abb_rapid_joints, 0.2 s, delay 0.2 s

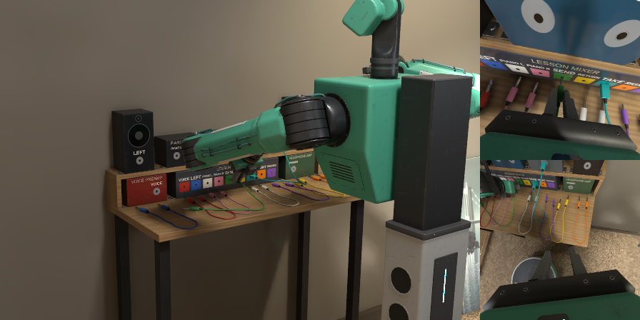R joints 86 86 -66 140 89 -80 35, 433 -332 282, 44 16 -88, 34 -94 0, 37. L joints 71 14 -86 80 34 -72 73, 741 -5 50, 63 0 -78, 0 -100 -1, 12. Torso joints 664. Base. Camera -1108 1249 632, 80 -55 -22, -56 -83 1
T_ROB_R: MoveAbsJ [86.0,85.8,-65.7,139.6,89.2,-80.4,35.2], vmax, fine, tool0;
T_ROB_R: g_MoveTo 36.6;
T_ROB_L: MoveAbsJ [70.5,13.8,-85.6,80.1,34.4,-72.5,73.0], vmax, fine, tool0;
T_ROB_L: g_MoveTo 12.1;
Set_torso [663.5];
Set_base [0.0,0.0,0.0];

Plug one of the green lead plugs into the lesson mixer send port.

T_ROB_R: MoveAbsJ [85.9,85.7,-65.8,139.4,89.2,-80.4,35.2], vmax, fine, tool0;
T_ROB_L: MoveAbsJ [71.4,12.8,-86.1,76.7,35.6,-70.7,71.8], vmax, fine, tool0;
T_ROB_L: g_MoveTo 0.0;
Set_base [0.1,0.1,0.0];
